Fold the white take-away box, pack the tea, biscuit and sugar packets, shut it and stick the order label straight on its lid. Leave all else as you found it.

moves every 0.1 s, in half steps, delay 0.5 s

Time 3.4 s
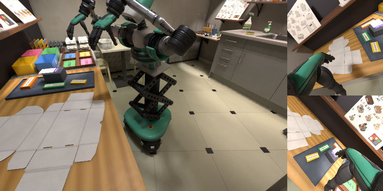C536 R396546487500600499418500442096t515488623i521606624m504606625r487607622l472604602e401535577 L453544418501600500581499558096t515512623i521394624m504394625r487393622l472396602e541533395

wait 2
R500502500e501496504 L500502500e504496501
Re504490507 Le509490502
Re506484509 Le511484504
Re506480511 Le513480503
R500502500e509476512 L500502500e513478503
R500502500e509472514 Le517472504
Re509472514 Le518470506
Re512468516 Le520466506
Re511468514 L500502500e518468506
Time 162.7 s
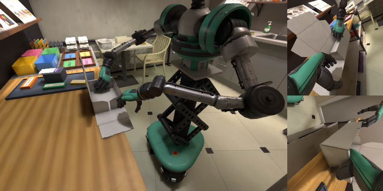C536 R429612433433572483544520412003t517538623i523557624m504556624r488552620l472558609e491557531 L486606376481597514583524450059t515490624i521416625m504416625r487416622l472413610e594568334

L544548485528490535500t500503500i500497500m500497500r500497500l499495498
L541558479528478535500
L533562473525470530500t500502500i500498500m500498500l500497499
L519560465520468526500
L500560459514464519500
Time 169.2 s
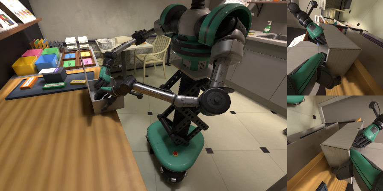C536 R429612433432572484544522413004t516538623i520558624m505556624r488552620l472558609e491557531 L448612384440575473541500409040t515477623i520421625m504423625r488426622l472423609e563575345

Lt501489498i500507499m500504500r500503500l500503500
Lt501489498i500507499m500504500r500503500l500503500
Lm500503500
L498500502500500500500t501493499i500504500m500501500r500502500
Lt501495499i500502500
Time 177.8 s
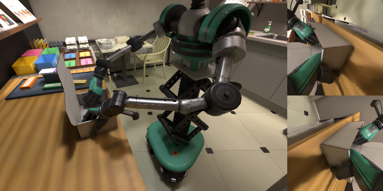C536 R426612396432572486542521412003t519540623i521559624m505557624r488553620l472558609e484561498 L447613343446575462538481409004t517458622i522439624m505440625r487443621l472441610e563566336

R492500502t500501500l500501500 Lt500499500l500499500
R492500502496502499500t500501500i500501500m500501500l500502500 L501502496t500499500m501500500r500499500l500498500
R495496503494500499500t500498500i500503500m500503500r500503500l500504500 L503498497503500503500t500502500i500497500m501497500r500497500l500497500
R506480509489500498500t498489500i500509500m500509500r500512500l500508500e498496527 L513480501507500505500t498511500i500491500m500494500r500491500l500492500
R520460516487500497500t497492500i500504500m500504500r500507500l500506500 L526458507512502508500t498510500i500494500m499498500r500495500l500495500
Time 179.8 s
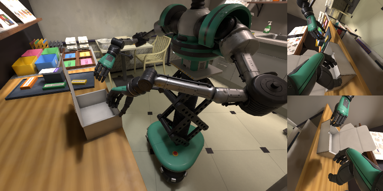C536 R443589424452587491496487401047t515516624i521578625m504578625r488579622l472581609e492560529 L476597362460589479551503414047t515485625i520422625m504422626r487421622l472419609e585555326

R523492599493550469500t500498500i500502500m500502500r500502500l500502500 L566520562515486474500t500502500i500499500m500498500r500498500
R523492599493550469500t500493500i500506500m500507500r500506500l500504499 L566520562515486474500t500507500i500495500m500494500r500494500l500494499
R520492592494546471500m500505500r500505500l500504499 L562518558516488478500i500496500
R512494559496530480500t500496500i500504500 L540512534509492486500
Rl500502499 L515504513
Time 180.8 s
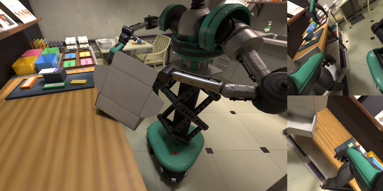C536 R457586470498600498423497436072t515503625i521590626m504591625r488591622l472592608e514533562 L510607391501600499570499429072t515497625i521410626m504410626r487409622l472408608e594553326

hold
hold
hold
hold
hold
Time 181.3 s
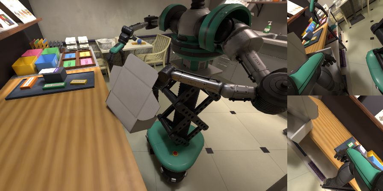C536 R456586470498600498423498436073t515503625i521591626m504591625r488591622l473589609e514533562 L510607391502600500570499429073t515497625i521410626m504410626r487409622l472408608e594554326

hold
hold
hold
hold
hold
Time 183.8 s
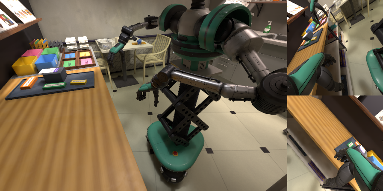C536 R456586470498600498423498436073t515503625i521591626m504591625r488591622l473589609e514533562 L510607391502600500570499428073t515497625i521410626m504410626r487409622l472408608e594554326

Le518566554
L502502500e515568560
Le510568567
Le506568574
Le501562580
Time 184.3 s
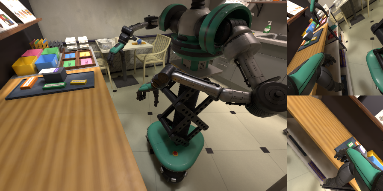C536 R456586470499600498423498436073t515503625i521591626m504591625r488591622l473589609e514533562 L509607391501600500570499428073t515497625i521410626m504410626r487409622l472408608e597563332

L500500500500500498500e495556583
Le495538562
hold
hold
hold
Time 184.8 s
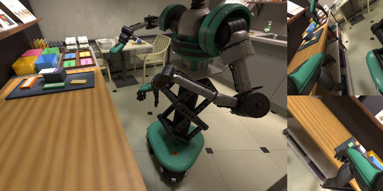C536 R456586470498600498423498436073t515503625i521591626m504591625r488591622l473589609e514533562 L510608391501600501570500428073t515497625i521410626m504410626r487409622l472408608e601581348

hold
Re502510500
Re504520499
Re505532497
Re507538496
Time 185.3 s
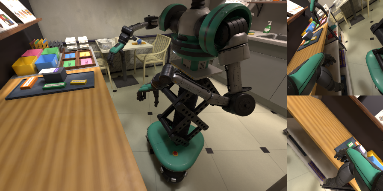C536 R456586470498600498423498436073t515503625i521591626m504591625r488591622l473589609e514533562 L509608391502600500570499428073t515497625i521410626m504410626r487409622l472408608e600589361

Re509550492
R500500500e512564487
Re516580480
Re518586472
R502500500e519588463
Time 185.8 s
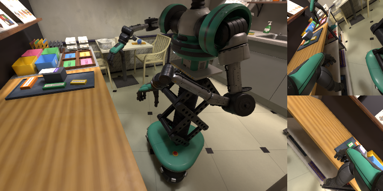C536 R456586470498600498423498436073t515503625i521591626m504591625r488591622l473589609e515537562 L509608391502600500570499428073t515497625i521410626m504410626r487409622l472408608e600589360

Re519588455
Re519586447
R502500498e518582439
Re518578433
Re519572424
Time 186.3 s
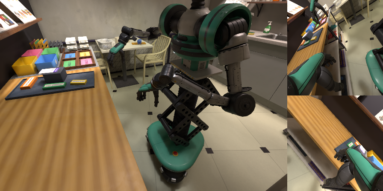C536 R456586470498600498423497436073t515503625i521591626m504591625r488591622l473589609e519554558 L509607391502600500570499428073t515497625i521410626m504410626r487409622l472408608e600589360

Re518564423
R502500498502498500500e516556419
Re515548417
Re510530441
hold
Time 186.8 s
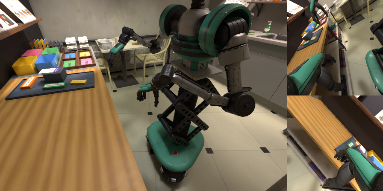C536 R456586470498600498423497436073t515503625i521591626m504591625r488591622l473589609e524577544 L509608391502600500570499428073t515497625i521410626m504410626r487409622l472408608e600589360

hold
hold
B500500501
B500500506
B500499512
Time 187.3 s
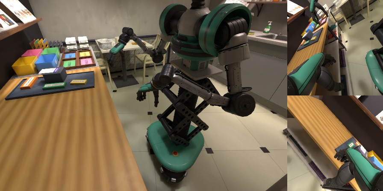C536 R456586470498600499423498436073t515503625i521591626m504591625r488591622l473589609e529590524 L509608391502600500570499428073t515497625i521410626m504410626r487409622l472408608e600589360

B500499519
B500499525
B500499532
L502500500 B499498538
B499498544
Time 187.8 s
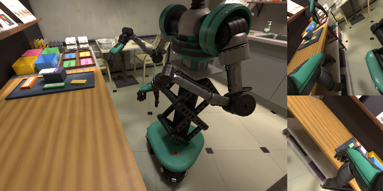C536 R456586468498600499424498435073t515503625i521591626m504591625r488591622l473589609e528590524 L510608390502600500571499429073t515497625i521410626m504410626r487409622l472408608e601589361

B500497550
B500497555
B499497560
B499497565
B500497570
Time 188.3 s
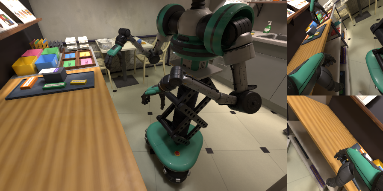C536 R454586456498600499432498427073t515503625i521591626m504591625r488591622l473589609e521590519 L517608384502600500578499437073t515497625i521410626m504410626r487409622l472408608e609589364

B500497574
B499496577
B499496580
B500496582
B500496584
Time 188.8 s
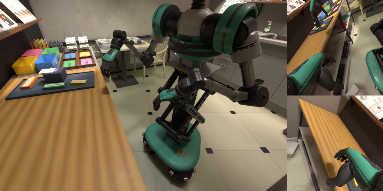C536 R455586431498600498449498414073t515503625i521591626m504591625r488591622l473589609e507590508 L532608375502600501590499456073t515497625i521410626m504410626r487409622l472408608e626589375

B499496586
B499496588
B499496588
B499495588
B499495588
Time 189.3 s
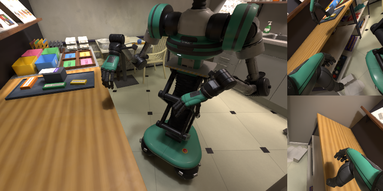C536 R465586399499600498476498403073t515503625i521591626m504591625r488591622l473589609e492590488 L554608368501600501599499483073t515497625i521410626m504410626r487409622l472408608e644589394

B500496587
B500496585
B500496583
B499496581
B499497578
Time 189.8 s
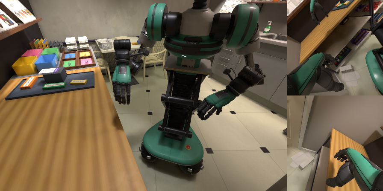C536 R485586369500600498508498400073t515503625i521591626m504591625r488591622l473589609e484590462 L580608367501600502599499515073t515497625i521410626m504410626r487409622l472408608e657589421

B499496575
B500496571
B500497566
B500498562
B499497557
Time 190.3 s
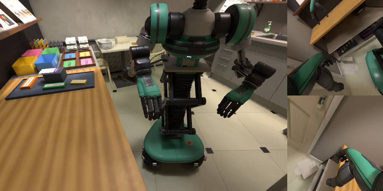C536 R513586348500600498538498407073t515503625i521591626m504591625r488591622l473589609e483590436 L604608375500600502590499545073t515497625i521410626m504410626r487409622l472408608e661589449

B499497552
B499498546
B500498540
B500498534
B500499527
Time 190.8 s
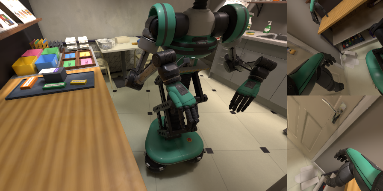C536 R537586338501600498557498418073t515503625i521591626m504591625r488591622l473589609e489590414 L619608384500600502577499564073t515497625i521410626m504410626r487409622l472408608e658589472

B500499521
B500499515
B500500508
hold
hold
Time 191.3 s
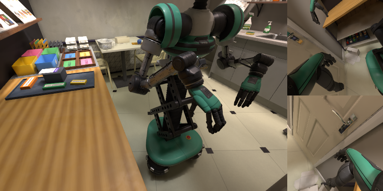C536 R556586334501600498571498429073t515503625i521591626m504591625r488591622l473589609e495590402 L629608394500600502565499576073t515497625i521410626m504410626r487409622l472408608e652589487

hold
hold
R486544509501494504500t500499500i500502500m500501500r500501500l499505498 L528512504500488500500
R471590516499488506500t500497500i500503500m500503500r500503500l499507498 L557524508500478500500
R464612522500486508500 L570530512500472500500
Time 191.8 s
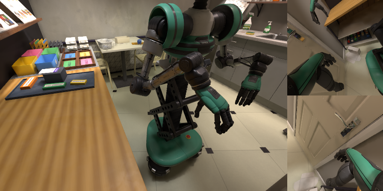C536 R560586334501600498573498432073t515503625i521591626m504591625r488591622l473589609e497590399 L632608396500600502562499578073t515497625i521410626m504410626r487409622l472408608e651589490

R464610522500486508500t500497500i500503500m500503500r500503500l499505498 L570528512498472498500
R464612522500486508500m500502500e471494567 L570530512498472498500
R464612522500486508500t500497500i500503500m500503500r500503500l500503499e476492560 L570530512500472498500
R466610522500486508500e480490549 L570530512500472498500
R466610522500486508500t500497500i500503500m500503500r500503500l500502499e481490537 L570530510500474498500
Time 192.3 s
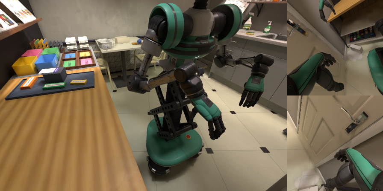C536 R556598336498600498577500436077t515501625i521593626m504593625r488593622l473593608e494591406 L639611397499600502554499584073t515497625i521410626m504410626r487409622l473408608e650588494

R464610522500486508500e484490530 L570530510500474498500
R464610522500486508500t500497500i500503500m500503500r500503500l500503499e486492521 L568528510500472498500
R466610522500486508500e491492514 L568528510500472498500
R466610524502486508500t500498500i500502500m500503500r500503500l500503498e495496507 L564528511500474498500
R466608522500486508500l500502499e498498502 L542516507500484498500
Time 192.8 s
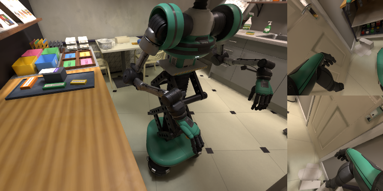C536 R547627341491600498584506446085t515497624i521597626m504597625r488597622l472598606e486589422 L658619400499600500531500595073t515497625i521410626m504410626r487409622l473408608e647586501

R466610522500484508500t500498500i500502500m500503500r500503500l500502499e501502496 L515506503500494500500
R466608522499484506500e506504491
R463608520499486506500t500497499i500502499m500503500r500503500l500502499
R464608522500486508500
R466608522500486508500t500497499i500504499m500503500r500502500l500502499
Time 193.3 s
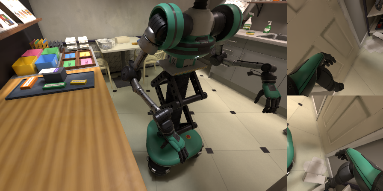C536 R538657346484599497589513457093t515493624i521601626m504601625r487601622l472600604e483587427 L675626402500600500507500600073t515497625i521410626m504410626r487409622l473408608e644587501

R466608522500486508500r500502500
R468600521500486508500 L500500500
R478562513
R493522506
hold
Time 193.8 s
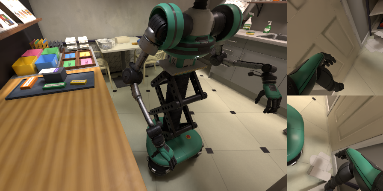C536 R528686352477597494593520470096t515489623i521600626m504604625r487605622l472604603e485589423 L675626402500600500507500600073t515497625i521410626m504410626r487409622l473408608e644587501

hold
hold
hold
R498498500
R498498502
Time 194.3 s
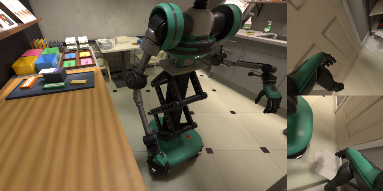C536 R523703354473596492594524476096t515488623i521604625m504606625r487607622l472604602e491591416 L675627402500600500507500600073t515497625i521410626m504410626r487409622l473408608e644587501

hold
hold
R500498500
hold
hold
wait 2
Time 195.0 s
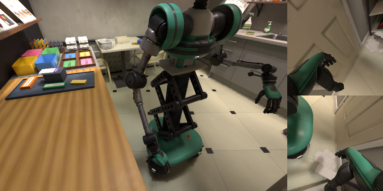C536 R523703355473596492594524476096t515488623i521604625m504606625r487607622l472604602e491591417 L675627402500600500507500600073t515497625i521410626m504410626r487409622l473408608e644587501

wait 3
R500502500 L500502500
R500510500e498510498 L500510500e502508502
R500520502e495518497 L500520500e509514506
R498530502e491528496 L500532500e514522507
R498538500e491534494 L500538500e516526509
R498546502e492540491 L500546500e514532507
R498552502e498542488 L500552500e511534506
R498550500500500500500e499542488 L500550500502500500500e509534504
R500544500e496540491 L500546500e509534504
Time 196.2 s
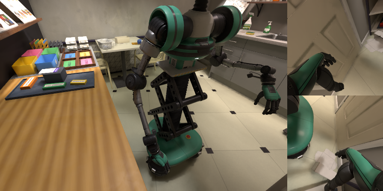C536 R522706355473596492594524476096t515488623i521604625m504606625r487607622l472604602e490593416 L675630403500600500507500600073t515497625i521410626m504410626r487409622l473408608e645589502

R500540500e494540493 L500542500e509534504
R498542500e494540493 L500542502e507534505
R498540500500500500500e492538493 L500540500e507534505
R500542500e492540491 L500540500e507534503
R500540500e492540493 L500540500e507536503
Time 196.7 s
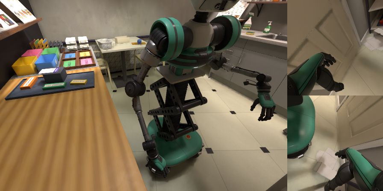C536 R522719356473596493594525476096t515488623i521604625m504606625r487607622l472604602e489603414 L675643403500600501507499600073t515497625i521410626m504410626r487409622l473408608e648597503

R500542500e492540491 L500544500e507536503
R498542502e492540491 L500542500e507536503
R500540502e492540493 L500540500e507536503
R500540500500500502500e492540491 L500542500e507536503
R498540498e492540491 L500540500e506536501
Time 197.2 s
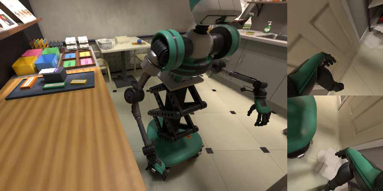C536 R522730356473596493594525477096t515488623i521604625m504606625r487607622l472604602e488613412 L675654403500600501507499600073t515497625i521410626m504410626r487409622l473408608e650606504

R500542500e492540490 L500542500e504536501
R500540500e490538492 L500540500e504536501
R500540500e490540492 L500540500e504536501
R500544500e492540490 L500544500e504536501
R500544500e491540488 L500542500e504536501
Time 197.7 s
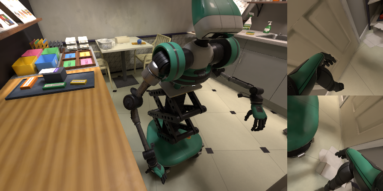C536 R522741356472596493594526477096t515488623i521604625m504606625r487607622l472604602e485624410 L675666403500600501507499600073t515497625i521410626m504410626r487409622l473408608e652615505

R500540498e489538488 L500540500e504536501
R500540498e489538486 L500542500e504536501
R502540498500500498500e489538486 L500542500e502536502
R502540498e488536484 L500540500e502536500
R502536498e486534483 L500534500e502534500
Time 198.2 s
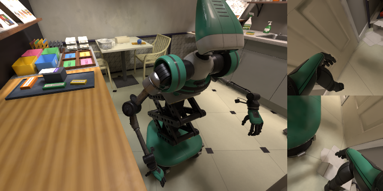C536 R522751356472596493594526477096t515488623i521604625m504606625r487607622l472604602e483634408 L675676403500600501507499600073t515497625i521410626m504410626r487409622l473408608e653625505

R501530496e485530485 L500528500e500532502
R501520496e485520487 L500518498498500500500e500524502
R501508496498500498500e489508486 L502508498
Re494498489 L502500500
R500500500 L500500502500500498500
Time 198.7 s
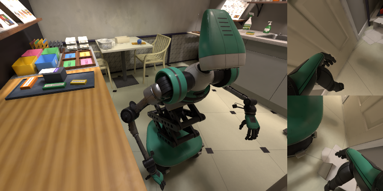C536 R522763356473596493594525477096t515488623i521604625m504606625r487607622l472604602e480644404 L675687403500600501507499600073t515497625i521410626m504410626r487409622l473408608e653634506

hold
L498504500
R500502502
hold
hold
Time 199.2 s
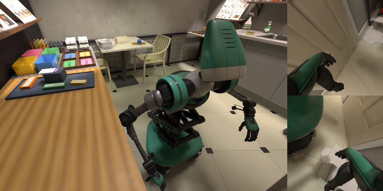C536 R523766355474596492594524477096t515488623i521604625m504606625r487607622l472604602e477648401 L676690402500600500506500600073t515497625i521410626m504410626r487409622l473408608e654639506

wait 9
Re507506513
Re518516535
R500500502e527522551
R500500502e534526556
Re541528557
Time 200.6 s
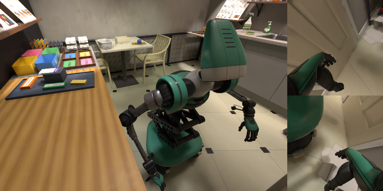C536 R523767355474596492594524477096t515488623i521604625m504606625r487607622l472604602e477648401 L675690402500600500506500600073t515497625i521410626m504410626r487409622l473408608e653639506

R502500500e549528555
Re554528552
R500500502e545522538
Re522510518
hold
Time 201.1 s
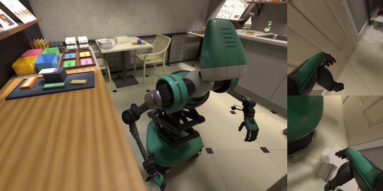C536 R523766355474596492594524477096t515488623i521604625m504606625r487607622l472604602e482652410 L675691402500600500506500600073t515497625i521410626m504410626r487409622l473408608e653639506

hold
hold
hold
R488510472
R474520444500498500500
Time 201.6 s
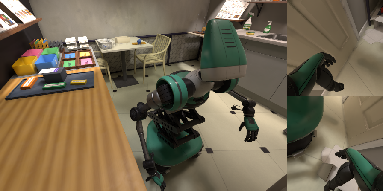C536 R523767355473596492594524477096t515488623i521604625m504606625r487607622l472604602e492658420 L676691402500600500506500600073t515497625i521410626m504410626r487409622l473408608e653639506

R467522429
R467522431502496500500
R469522431
R470520437500498500500
R481512461
R493504485
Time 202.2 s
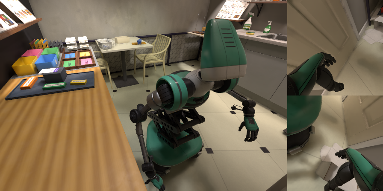C536 R520769349473596491594524477096t515488623i521604625m504606625r487607622l472604602e492659415 L676691402500600500506500600073t515497625i521410626m504410626r487409622l473408608e653639506

hold
hold
hold
hold
hold
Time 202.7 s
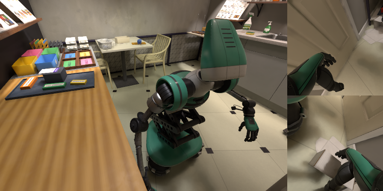C536 R513774333474596492595524479096t515488623i521604625m504606625r487607622l472604602e494663399 L675691402500600500506500600073t515497625i521410626m504410626r487409622l473408608e653639506

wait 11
R502520498
R503540497
R505550495500500498500
R503548495
R503540497
R502534500
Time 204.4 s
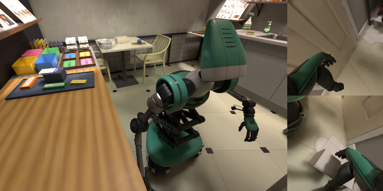C536 R512774333473596491595524479096t515488623i521604625m504606625r487607622l472604602e495663399 L675691402500600500506500600073t515497625i521410626m504410626r487409622l473408608e653639506

R500530498
R500526500
R500514500i500502499
hold
R500500500
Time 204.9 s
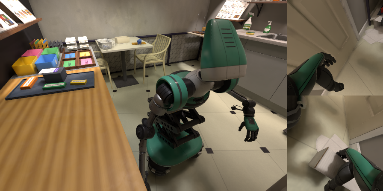C536 R513786332474596491595524479096t515488623i521604625m504606625r487607622l472604602e504668390 L675691402500600500506500600073t515497625i521410626m504410626r487409622l473408608e653639506

hold
hold
hold
hold
Rt500506502i499500500m500499500r500498500l500499501
